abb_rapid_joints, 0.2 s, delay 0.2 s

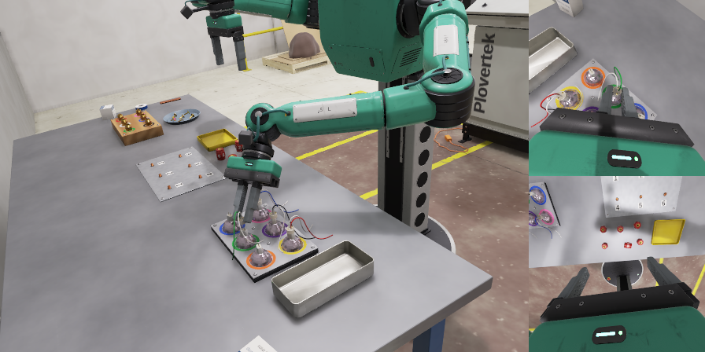R joints 107 20 -89 90 -74 97 -109, 577 -28 308, 0 0 -100, 0 -100 0, 110. L joints 71 39 -79 84 33 -76 80, 786 310 76, 60 33 -73, 48 -88 0, 16. Torso joints 647. Camera 1097 952 537, -45 -76 -47, -82 56 -13
T_ROB_R: MoveAbsJ [107.3,20.2,-89.0,90.3,-73.8,96.7,-108.8], vmax, fine, tool0;
T_ROB_R: g_MoveTo 110.0;
T_ROB_L: MoveAbsJ [71.1,38.6,-79.5,84.0,32.6,-76.2,79.6], vmax, fine, tool0;
T_ROB_L: g_MoveTo 16.2;
Set_torso [646.6];

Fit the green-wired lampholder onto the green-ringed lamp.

T_ROB_L: MoveAbsJ [70.4,38.5,-79.6,83.6,32.0,-75.5,80.0], vmax, fine, tool0;
T_ROB_L: g_MoveTo 0.0;
